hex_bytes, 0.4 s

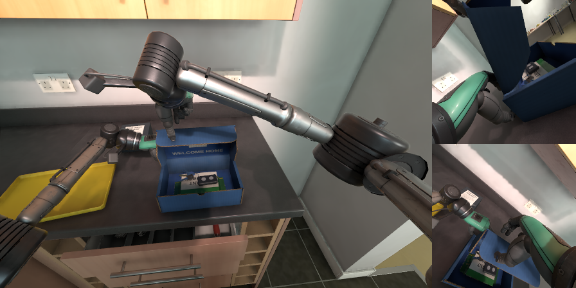R -108 230 378, -2 99 16, -13 -17 98, 48, tips 15 16 124, 23 79 125, 6 80 125, -10 40 66, -21 39 59. L -137 415 462, 49 87 8, -85 50 -19, 59, tips 15 -9 124, 24 -83 125, 6 -84 125, -10 -40 66, -22 -39 59. Base. Head -6 33. Camera 463, 0 60 80, 100 -1 0

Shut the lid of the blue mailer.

7F96019C864880280376E7FB7F280B8008008008008008008008008008008008008387F77FF8027D27AC628800800800800800800800800800800800800800800800800800800800800
